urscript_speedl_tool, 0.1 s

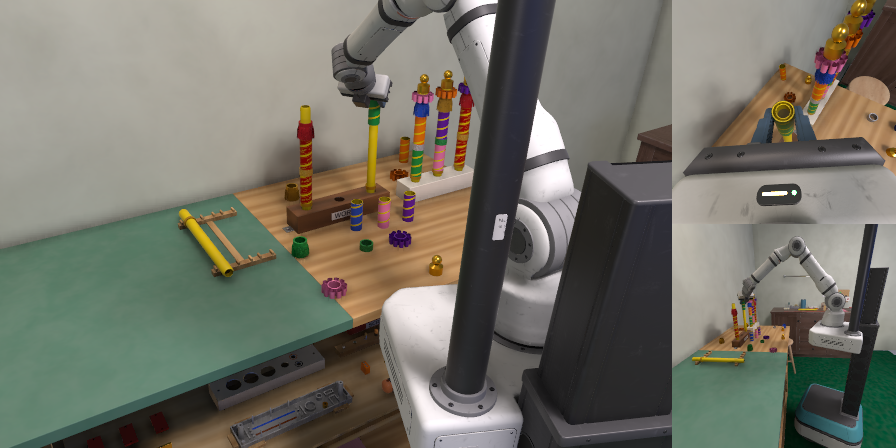R 100 476 1408, 30 61 73, 92 0 -38, 28. Base. Camera 1547, 1 50 86, 100 -1 0

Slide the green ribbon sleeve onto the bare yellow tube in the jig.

speedl(in_tool([-0.181, 0.001, 0.144, 0.00, 0.00, 0.00]), a=5)
rq_move(203)
set_base([0.000, 0.000, 0.00])
